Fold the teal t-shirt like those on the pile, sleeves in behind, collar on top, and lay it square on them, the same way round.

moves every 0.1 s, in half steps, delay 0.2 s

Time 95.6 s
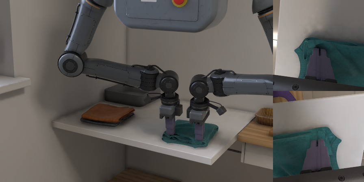C515 R561649618507598516459518411002e623578553 L534649630507598516542483589002e441577626

R492504484 L492502484
R492502484 L492502484
R492500485 L492500485
R495498487 L494498485
R495496487 L495496487
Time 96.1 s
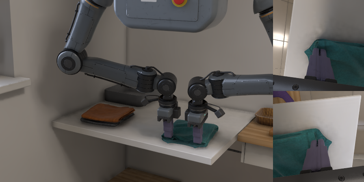C515 R559650613507598516459518411002e625577554 L532649626507598516542482589002e440575630

R495492489 L495494489
R496490493 L496490493
R497490497 L499488496
R498488499 L500486498
R500484500 L500484500
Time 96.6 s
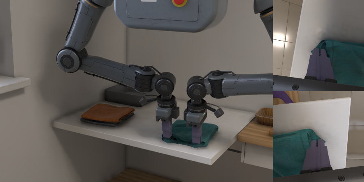C515 R557648611507598516459518411002e625577553 L531647623507598516542483589002e440575632

R500480502 L500480500
R500476500 L500478502
R500474502 L500476502
R500478502 L500476502
R500482502 L500482502
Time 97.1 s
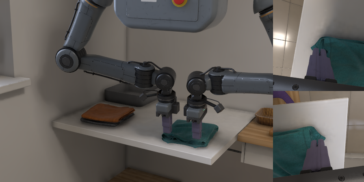C515 R557643611507598516459518411002e622578547 L531642623507598516542483589002e439574631

R502488501 L500488502
hold
R500498500
hold
hold
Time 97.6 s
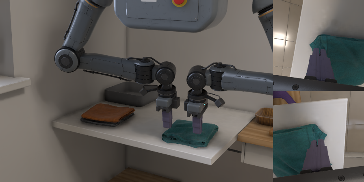C515 R558639611507598516459518411002e620578545 L531639623507598516542483589002e438574631

R501498504498500500505 L503498505498500500505
R505496511496500501506 L507496511496500501506
R507494519494500501500 L510494516495500503500
R511490528493500504510 L515490525493500504506
R518488537491502504500 L518488537491500504500
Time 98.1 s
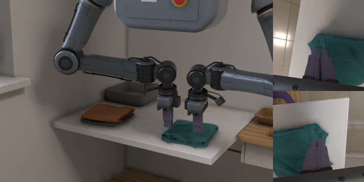C515 R558638613506599514459515410006e613580540 L532638625506599513542486590006e439576623

R522490540489500505505 L519488543489500505505
R526490545487500505500 L522490548487500507500
R527490551485500506506 L525490551485500508506
R526492553485500506500 L526492553485500508500
R526494553485500506500 L523496552487500507500e580516496
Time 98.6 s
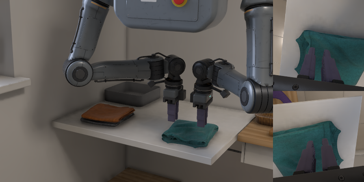C515 R564636625500600502458502409023e583584538 L538635637500600501542499591023e454583601

R526496553487500505500 L525498551487500507500e575512512
R524498554487500505505 L525500551487500505505e573510521
R526502553487500505500 L525502551487500505500e570506526
R523504550489500505500 L522504548489500507500
R514502532494500501500e517502535 L516502529495500503500
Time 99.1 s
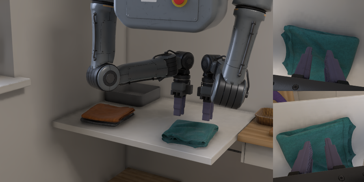C515 R571635639494599488459486410028e570584558 L544635651494599487542514590028e476586603

Re529506501
Re528506489
R499502496500500500500e524504490
R500500502e525504494 L500500502500500500500
R502500508500500500503e521502503 L502502508498500500503
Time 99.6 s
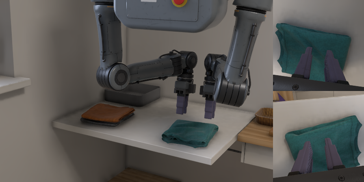C515 R573636642493599485459483410028e575585561 L546635654493599485542517589028e480586606

R510506524495500503500e508498533 L510506524495500503500
R521510542489500505505 L519508543491500504505
R526510553489500505500 L523510550489500505500
R522512546489500505500 L521512544489500505504
R515512535491500504500 L517514533491500504500
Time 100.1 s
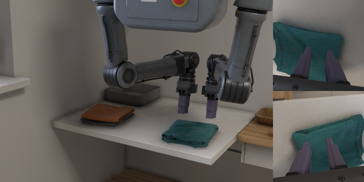C515 R577638651490597479459476412033e578584572 L550637662490597479541524588033e489585612

R513510528493500504500 L513512526493498504500
R509508520 L509508518495500503500
R507506513498500500500 L505504513
hold
hold
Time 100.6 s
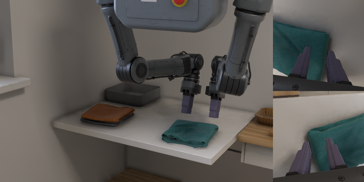C515 R580640658487595472460470413033e579582583 L553640669486595472540531586035e497583620

L500502498
R500504500 L498504500
R500508500 L498508500
R498512500 L496514501
R498518500 L496520501
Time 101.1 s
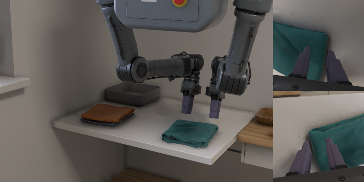C515 R580641658487595472460470413033e579582583 L553641669487595472540531586035e497583620

R498526500 L496524501
R498528499 L496526499
R498528499 L498530499
R500528498 L498530499
R500526498 L500526500
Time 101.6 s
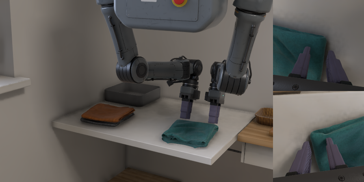C515 R580648658487595472460470413033e580582584 L552647669486595472540531586035e497583620

R500522498 L500520498
R500516500 L500514498
R500510500 L500510498
R500506500500500500503 L500506500
hold
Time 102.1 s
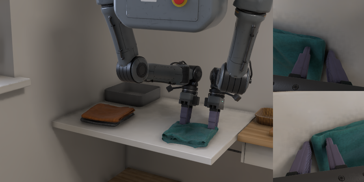C515 R580652657487595472460470413032e581581584 L552652669486595472540531586034e497583620

L500504500
hold
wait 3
R500506498500500500494 L500504498500500500494
R499506496500500500489 L499504496500500500489
R499506494 L497504495
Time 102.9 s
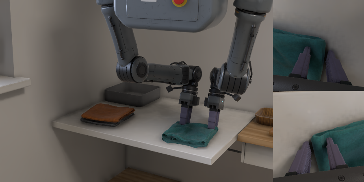C515 R579652657487595472460469413035e581581584 L552652669487595473540530586034e497583620

R496506493500500500482 L496504493498500500483
R496504491 L495504489
R496502491500500500492 L496500493500500500491
R498502490 L496500493
R497506488500500500494 L496502491500500500495
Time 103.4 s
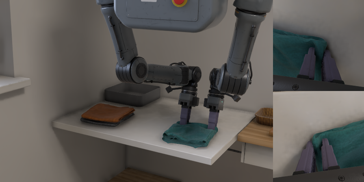C515 R579652656487595473460470413012e580582583 L551652667487595472540531586011e496583619

R497506488500500500494 L496504491500500500495
R497508488 L496506491
R497508488 L496506491
L496506491
hold
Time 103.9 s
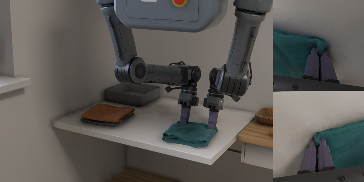C515 R578652655487595473460470413008e580582581 L551652666487595472540530586007e495583618

hold
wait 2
R498504490 L497502495
R500500490 L497498495
R500494494502502500500 L497494495502500500500
R501486498503502497500 L500486498504500499500
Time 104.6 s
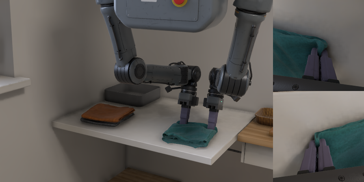C515 R578652654487595473460470413008e580583580 L550652666487595472540531586007e495583617

R500478500505500497500 L500478500506500499500
R501472504505500497500 L501470504507500496500
R501466506507500496500 L501466506507500496500
R503462505507500496500 L501462506507500496500
R504458507509500496500e509504485 L502458508509500496500
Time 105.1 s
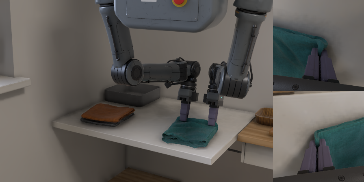C515 R578645655490597478459476412007e580583577 L550645666490597478541525588007e492584615

R502454510511500495500e513504484 L503454512511502495500
R500452515513502495500 L502450516513502495500
R499450519515502492500 L499448521515502494500
R497448521515502492500 L498448525515502494500
R498448523515502494500 L499450529513502493500
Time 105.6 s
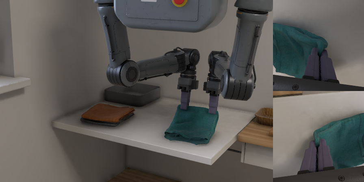C515 R579632658495599489458488410007e582584574 L551632670494599489543512590007e487585615

R496450526515502494500 L500450531515502492500
R497452528515502492500 L498452532515502492500
R497456528515502492500 L497456530515502494500
R497458528515504492500 L500458531515502492500
R497460528515504492500 L500460531516504492500
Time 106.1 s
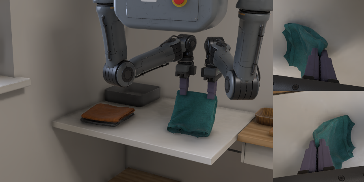C515 R578619665502600504456504410007e587584575 L550618678501600503545497589007e484585618

R499462527516504492500 L498462532516504492500
R497462528516504492500 L498462533516504492500
R497464530516504490500 L500462533516504490500
R498464532518502489500 L501464535518504489500
R498466532518502491500 L499466537518504491500
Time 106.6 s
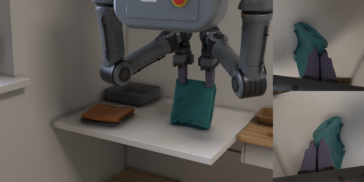C515 R577608673510598518453521414007e594583580 L550607687510598518547480586007e481585620

R496468532516504492500 L499468537516502492500
R496468534516504492500 L497470538516502490500
R497470536516504492500 L498470540518504489500
R496472534516504492500 L499472537516504492500
R497474536516504490500 L500472539516504492500
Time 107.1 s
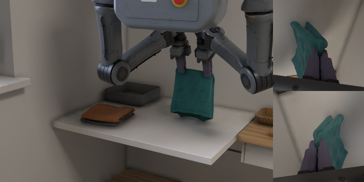C515 R576599682519592533453538420007e603579587 L550599697520592533547462580007e479585622

R497474538516504490500 L498474542518504489500
R497476538516504490500 L496478542518504489500
R495478536516504490500 L498480542516506490500
R495480538516504490500 L499480544514506490500
R496480540516506490500 L499480544514504490500
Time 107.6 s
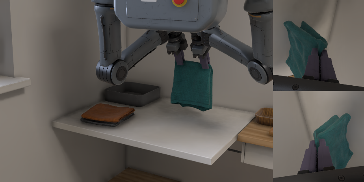C515 R575592692530584545455554429007e611572598 L549592708529584545546446571007e479585623

R496482540515506492500 L497480544516504490500
R493482539515504492500 L497482544516504490500
R495484536512504491500 L498486540512504491500
R496486534511504493500 L497488538513504493500e536498489
R495490530511502493500 L498490533511504493500e533496492
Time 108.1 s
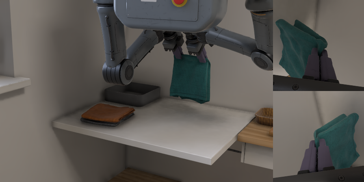C515 R573587703539574554457567439007e615562610 L549587720539575554543433561007e486585620

R496492526509502494500 L499492529509502494500e526496498
R496492524507502496500 L498492525509502496500e520496499
R497494519507502496500 L497494519507502496500e516498500
R499496511 L499496513e511498501
R500498506 L500498508503500497500e506498500
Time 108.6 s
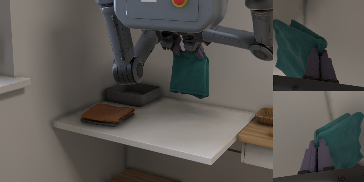C515 R572585710544568559460574446007e615556617 L548585728544568559541427554007e494584619

R499500502502500500500 Le502498500
hold
hold
hold
hold
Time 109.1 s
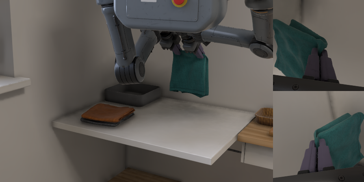C515 R572585711545567560460575447007e615556617 L548585729545567559540425553007e494584619

hold
hold
hold
hold
hold
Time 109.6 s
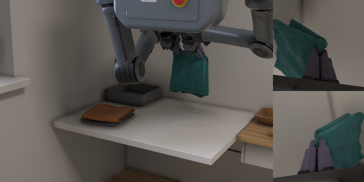C515 R572585711545567560460575447007e615556617 L548585729545567559540425553007e494584619

hold
hold
hold
hold
hold
